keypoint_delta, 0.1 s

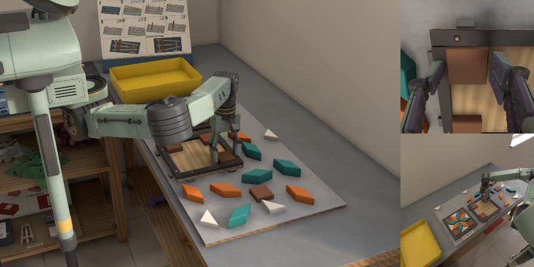R 67 832 1347, 0 100 0, -93 0 -37, 62. Base. Camera 886, -1 49 87, 100 1 0

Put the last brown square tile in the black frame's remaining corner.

R500496500 B500500500
